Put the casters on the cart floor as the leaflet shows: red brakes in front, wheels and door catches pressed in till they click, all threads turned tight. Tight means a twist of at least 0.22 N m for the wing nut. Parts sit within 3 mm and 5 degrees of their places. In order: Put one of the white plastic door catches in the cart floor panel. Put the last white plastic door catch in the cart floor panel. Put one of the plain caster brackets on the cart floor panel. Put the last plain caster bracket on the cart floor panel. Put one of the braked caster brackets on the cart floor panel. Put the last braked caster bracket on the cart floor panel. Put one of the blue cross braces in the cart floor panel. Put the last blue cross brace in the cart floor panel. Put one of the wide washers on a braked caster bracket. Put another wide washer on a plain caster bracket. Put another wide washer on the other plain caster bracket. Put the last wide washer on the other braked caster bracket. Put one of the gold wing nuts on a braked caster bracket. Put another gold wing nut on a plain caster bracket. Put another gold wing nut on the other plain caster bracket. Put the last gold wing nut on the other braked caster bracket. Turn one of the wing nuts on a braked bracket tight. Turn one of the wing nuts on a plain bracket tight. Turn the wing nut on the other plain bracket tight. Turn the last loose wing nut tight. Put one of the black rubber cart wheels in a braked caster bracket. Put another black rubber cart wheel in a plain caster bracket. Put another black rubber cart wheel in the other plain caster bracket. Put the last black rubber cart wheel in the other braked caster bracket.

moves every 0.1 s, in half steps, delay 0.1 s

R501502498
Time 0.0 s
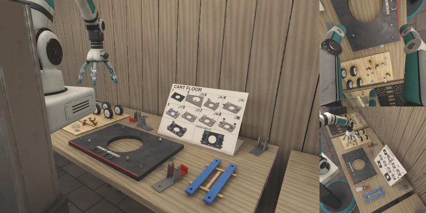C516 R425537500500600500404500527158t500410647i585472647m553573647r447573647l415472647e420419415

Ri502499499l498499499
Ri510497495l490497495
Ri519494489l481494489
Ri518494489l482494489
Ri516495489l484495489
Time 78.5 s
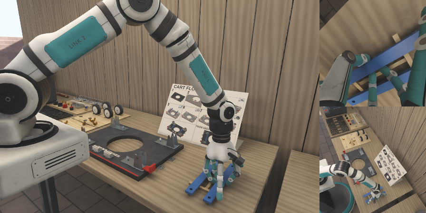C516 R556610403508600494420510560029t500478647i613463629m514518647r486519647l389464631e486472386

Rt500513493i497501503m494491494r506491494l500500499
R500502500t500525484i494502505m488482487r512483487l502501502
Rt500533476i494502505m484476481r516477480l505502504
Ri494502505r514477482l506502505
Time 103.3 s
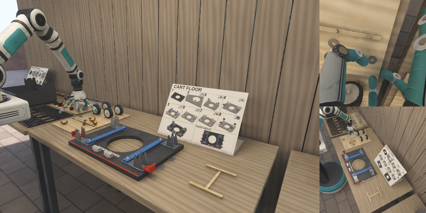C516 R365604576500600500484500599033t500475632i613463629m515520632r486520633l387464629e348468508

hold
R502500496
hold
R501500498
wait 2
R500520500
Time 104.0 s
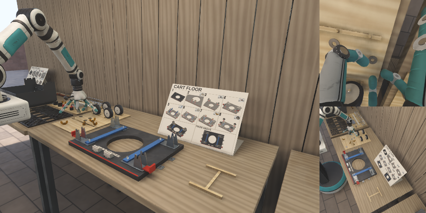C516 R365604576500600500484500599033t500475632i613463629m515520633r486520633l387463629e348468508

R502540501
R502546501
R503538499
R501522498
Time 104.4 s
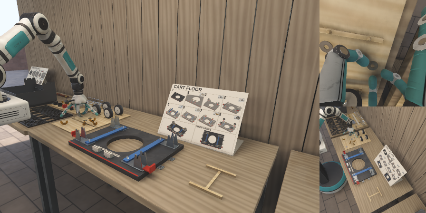C516 R365612577500600500484500599033t500475632i613463629m515520633r486520633l387463629e349472511

hold
hold
Rt500503500m498498500r502497500
Rt500505500m497497500r503496500
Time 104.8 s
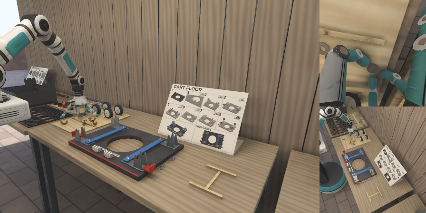C516 R365613577500600500484500599033t500475632i613463629m515520632r486520632l387463629e349474512

hold
Rt500504500m497496500r503496500
Rt500504500r503496500
Rt500504501m498496501
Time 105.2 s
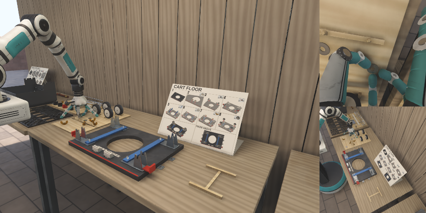C516 R365613577500600500484500599022t500481632i613463629m511516632r489515632l387463629e349474512

Rt500504501m498496501r503496501
Rt500499500m497496500r500500501
Rt500501498i499500501m499499498r501499498l501500501
Rt500504497i494502505m498498497r502498497l504501504
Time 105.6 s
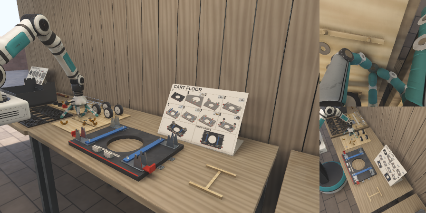C516 R365613577500600500484500599018t500482633i613463629m510513634r491513633l387463629e349473512

Rl507502506
Ri494502505l507503506
Ri494502505r502497498l506502505
Ri494502505l506502505
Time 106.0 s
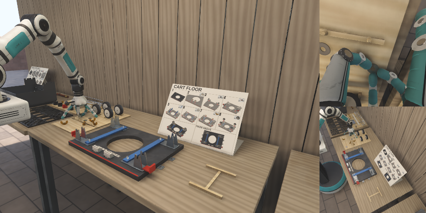C516 R365613577500600500484500599018t500483633i607465634m510514633r491514633l393465634e349474512

Ri494502504r501496498l506502505
R501496498i494502504
R501482498i494502504l505502503
R505460489499502502500i493502504m499497498l503501502
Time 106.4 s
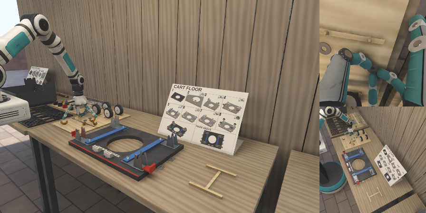C516 R365612577501600500484500599018t500483633i600468639m510514632r490514633l396466637e349473512

R514436471499504502500
R527432444500506500500l504501503
R539444416500508500500
R549460397500512500500
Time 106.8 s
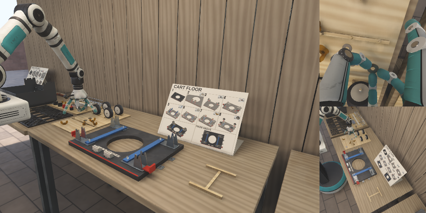C516 R370599568500600500488500599018t500483633i594469643m510514632r490513633l400467639e349464504

R554474390500514500500t500504497l501500500
R554484388500514500500
R554488388498514499500
R552490387498514499500l502501501
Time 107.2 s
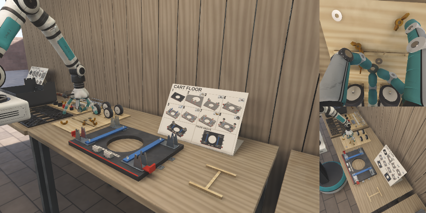C516 R381594544500600501498499600018t500483633i594469643m510514632r490513633l402468641e353453489

R552492387498514499500
R554492388498514499500l504501502
R554490388498514499500
R554490388498514499500
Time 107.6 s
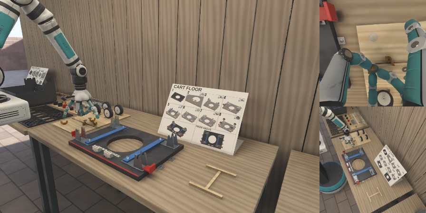C516 R393591520500600501508499600018t500483633i594469643m510514632r490513633l405469642e356447475

R554490390498514499500
R554492390498514499500
R554492388498514499500
R556498389498514499500
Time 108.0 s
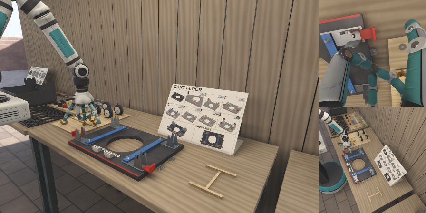C516 R404589496500600501519499598018t500483633i594469643m510514632r490513633l406469643e358443463

R554508388498512499500
R549524401498510499500
R537542426498508499500
R524546456
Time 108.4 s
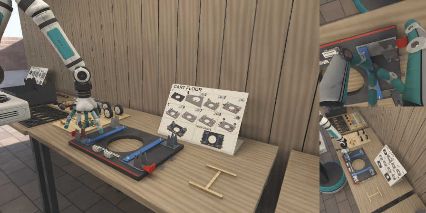C516 R415592474499600501528499596018t500483633i594469643m510514632r490513633l406469643e363443454

R512536481
R504522495
hold
R500504500
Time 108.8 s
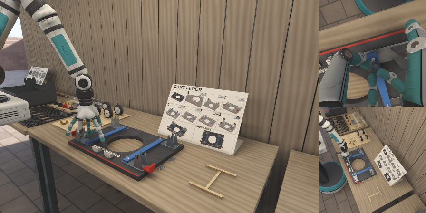C516 R417598470500600500528500596018t500483633i594469643m510514632r490513633l406469643e370447454

Rm500497499l501501500
hold
hold
hold
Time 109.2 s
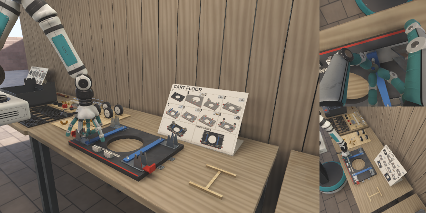C516 R417598470500600500528500596018t500483633i594469643m511514633r490513633l407470643e371447455

hold
R499502502
hold
Rm498498499
hold
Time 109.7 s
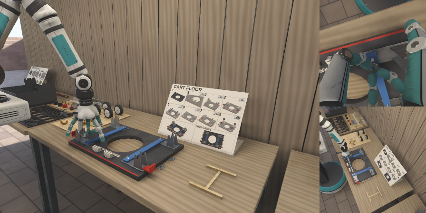C516 R417598470500600500528500596018t500483633i594469643m511513633r490513633l407470643e371447455

R499504497
R501514498498500499500
R500524500
R500528500497500501500
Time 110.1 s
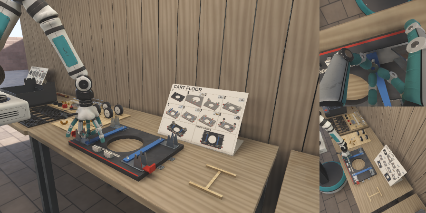C516 R417600470500600499528501596018t500483633i594469643m511514633r490513633l407470643e372447455

R500526500
R500526500t500504497m498498498r502497498
R500524500
R501516498
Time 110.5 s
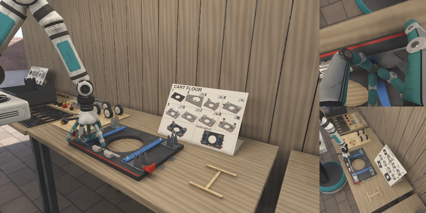C516 R417606470500600498528502596018t500483633i594469643m511514633r490513633l407470643e376450457

hold
R498502499
hold
Rt500503498m498499498r502498498
Rt500501499m499500499r501499499
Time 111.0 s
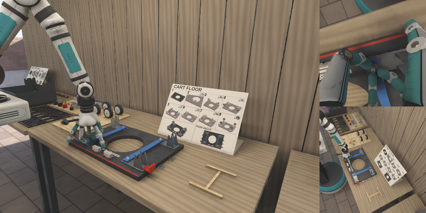C516 R417607470500600499528502596018t500483633i594469643m511514633r490513633l407470643e378452458

R500498500t500499500m500501500r500501500
Rr499501500
R498494499t500498500m501501500
R498480499t500496500i508498495m502503500r497503500l492497495
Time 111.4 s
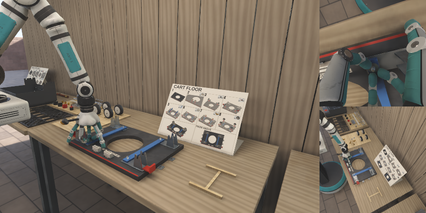C516 R417606470500600498528502596019t500482633i594469643m511515633r490514633l407470643e378451457

R497460503501498498500t500493500i512496492m504505500r496506500l486495492
R479436515501490498500i513496491m504505500
R456424534500482500500i510497493l490497493
R429446557499470502500i507498494m501502500l493498494
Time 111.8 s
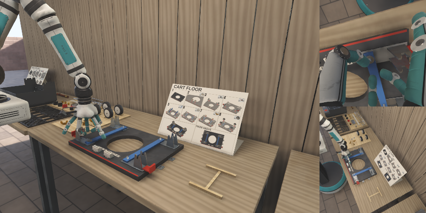C516 R414595472501600499524501597032t500476633i605466635m514519633r486519633l394465635e369446455

R410478578501460503500i506498495l496499497
R408498592501456503500
R418506600502454501500l497499497
R431510610502454501500
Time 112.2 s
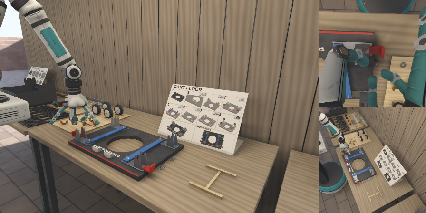C516 R396590490501600498494502600034t500475633i612464630m515520633r486520633l389464631e354441458

R443518613503458503500
R458544597503466503500
R470568572504476502500
R484564539504486502500
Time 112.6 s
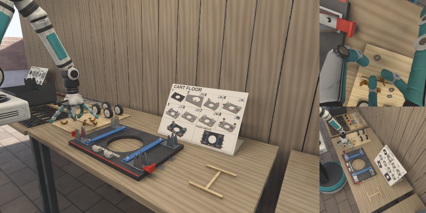C516 R385596512501600499466501594034t500475633i613464629m515520633r486520633l387463629e353444470

R495548513
R500526500502500501500
R501510498
hold
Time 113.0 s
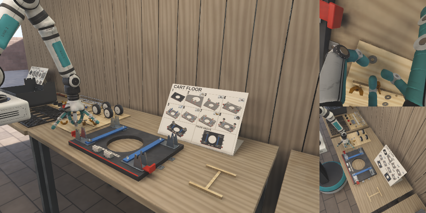C516 R384604515500600500463500593034t500475633i613464629m515520633r486520633l387463629e358450480

hold
R501524498
R500542500
R502546501
R500538500
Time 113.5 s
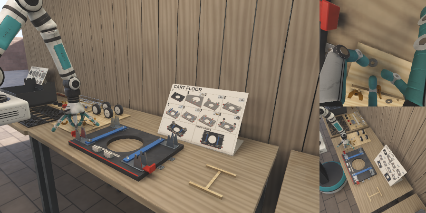C516 R384609515500600500463500593034t500475633i613464629m515520633r486520633l387463629e361452483

R501524498
hold
hold
Rt500501501m499499501r500499501
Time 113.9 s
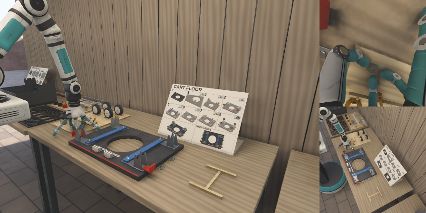C516 R384613515500600500463500593033t500475632i613464629m515520632r486520632l387463629e363455487

Rt500504500m497496500r502496500
hold
Rt500504500m497496500r503496500
R499504497t500504501m497497501r503497501
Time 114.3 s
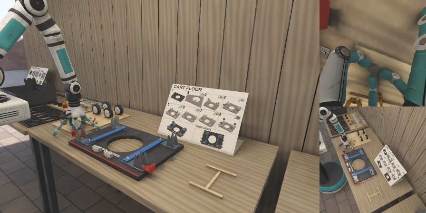C516 R384613515500600500463500593027t500479632i613464629m513517632r487517632l387463629e363455486

Rm498497501r502497501
Rt500504501m498497501r502497501
Rt500504500m497496500r503496500
Rt500499500m501500500r503496500
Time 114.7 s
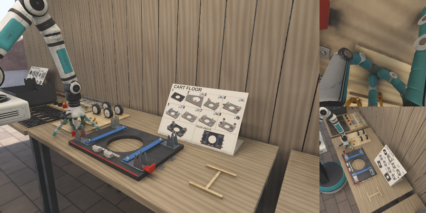C516 R384613515500600500463500593018t500483632i613464629m510514633r490514632l387463629e363455486

Rt500501499m499499499r501499499
Rt500503497i497501503m498497497r502498497l503501503
Rt500505498i494502505l506502505
Rt500504498i494502505m498497498l506502505
